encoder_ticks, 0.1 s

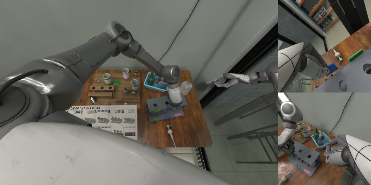R joints 35 44 -21 85 93 -84 -9, 619 -263 300, -47 33 -82, 68 73 -10, 0, tips 27 85 103, 30 114 134, 5 43 70, -11 40 63. L joints 78 23 -115 73 -32 44 55, 492 -57 180, 9 -14 -99, 84 54 0, 0, tips 18 -45 134, 18 -58 136, 7 -49 67, -11 -46 60. Torso joints 914. Base. Head 22 58. Camera 122 24 847, 49 20 -85, 37 -93 0
2449,2552,1810,3014,3104,1098,1946,0,27,85,103,30,114,134,5,43,70,-11,40,63,2931,2307,738,2874,1680,2551,2678,0,18,-45,134,18,-58,136,7,-49,67,-11,-46,60,914,0,0,2048,2297,2709

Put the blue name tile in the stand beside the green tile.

2449,2552,1810,3014,3104,1097,1945,0,27,86,102,31,118,132,6,43,70,-11,40,64,2925,2304,737,2868,1678,2547,2675,0,22,-81,115,26,-19,111,7,-49,68,-11,-46,60,914,0,0,2048,2296,2709
